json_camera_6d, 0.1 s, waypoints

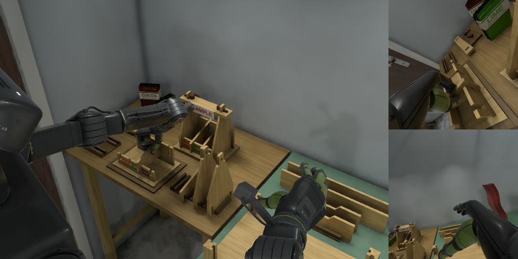R 166 107 814, -15 -5 99, 83 -55 10, 96, tips 15 -12 123, 21 106 124, 4 106 125, -13 107 122, -28 104 102. L -150 72 1486, -10 88 47, 79 36 -50, 2, tips 16 -39 125, 24 -56 125, 8 -56 126, -10 -43 56, -22 -41 51. Base. Camera 1027, -4 -80 -60
{"right": {"position": [0.166, 0.107, 0.814], "rotation": [-0.542, -0.831, -0.125, 0.827, -0.554, 0.098], "gripper": 0.096, "thumb": [0.015, -0.012, 0.123], "index": [0.021, 0.106, 0.124], "middle": [0.004, 0.106, 0.125], "ring": [-0.013, 0.107, 0.122], "little": [-0.028, 0.104, 0.102]}, "left": {"position": [-0.150, 0.072, 1.486], "rotation": [0.607, -0.326, 0.725, 0.789, 0.357, -0.500], "gripper": 0.002, "thumb": [0.016, -0.039, 0.125], "index": [0.024, -0.056, 0.125], "middle": [0.008, -0.056, 0.126], "ring": [-0.010, -0.043, 0.056], "little": [-0.022, -0.041, 0.051]}, "base": [0.000, 0.000, 0.000]}

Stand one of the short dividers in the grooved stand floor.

{"right": {"position": [0.166, 0.107, 0.814], "rotation": [-0.542, -0.831, -0.125, 0.827, -0.554, 0.097], "gripper": 0.096, "thumb": [0.015, -0.012, 0.123], "index": [0.021, 0.106, 0.124], "middle": [0.004, 0.106, 0.125], "ring": [-0.013, 0.107, 0.122], "little": [-0.028, 0.104, 0.102]}, "left": {"position": [-0.151, 0.074, 1.488], "rotation": [0.607, -0.326, 0.725, 0.789, 0.357, -0.500], "gripper": 0.000, "thumb": [0.020, -0.061, 0.116], "index": [0.022, -0.045, 0.120], "middle": [0.005, -0.044, 0.119], "ring": [-0.010, -0.042, 0.056], "little": [-0.022, -0.041, 0.051]}, "base": [0.000, 0.000, 0.000]}
